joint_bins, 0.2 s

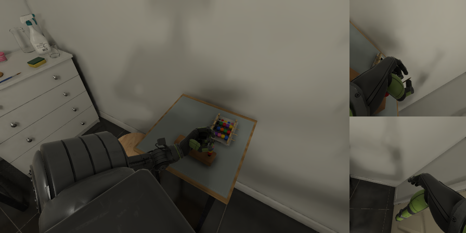R joints 92 60 -58 114 -105 97 -132, 465 -266 394, 0 0 -100, 100 0 0, 96, tips 15 -12 123, 21 106 124, 4 106 125, -13 107 122, -28 104 102. L joints -23 37 -8 102 26 28 97, 422 257 129, 58 -80 16, -80 -60 -8, 7, tips 18 -31 106, 18 -63 108, 6 -43 74, -10 -41 65, -21 -39 59. Torso joints 444. Base. Head 51 46. Camera 72 63 635, 43 55 -72, 78 -62 0

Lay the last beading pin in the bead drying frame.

128 128 128 128 128 128 128 255 128 128 128 128 128 128 128 128 128 128 128 128 128 128 128 128 128 128 128 128 128 128 18 128 128 128 128 128 128 128 128 128 128 128 128 128 128 128 128 128 128 128 128 128
